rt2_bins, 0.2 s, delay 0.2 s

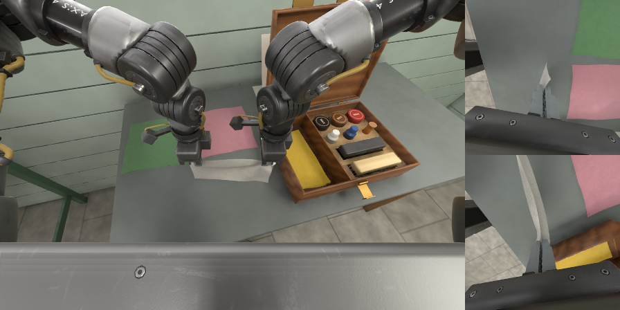R 375 -91 160, 0 0 -100, 100 -1 0, 2. L 374 98 159, 0 0 -100, 100 0 0, 2. Base. Head 0 57. Camera 120 1 584, 54 0 -84, 0 -100 0

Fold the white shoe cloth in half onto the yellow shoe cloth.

0 129 140 133 128 128 108 251 143 138 133 129 128 108 251 128 128 128 128 128
